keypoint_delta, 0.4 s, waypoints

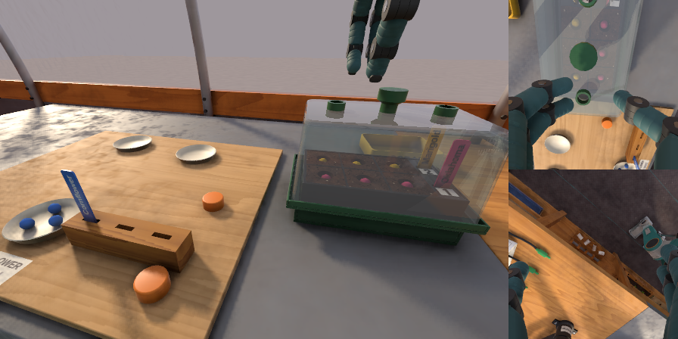R 516 -14 -196, 0 100 0, -89 0 -46, 126, tips 0 -75 146, 12 74 147, -12 74 147. L 125 15 269, 1 100 1, -21 2 -98, 40, tips 0 29 145, 12 -28 147, -12 -27 146. Base. Head 18 29. Camera 209, 0 48 88, 100 0 0

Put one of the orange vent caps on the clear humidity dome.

R500500500t500500500i500500500m500500500 L345559490499500495501500504t500499500i500500500m500499500 B500500500 E500500
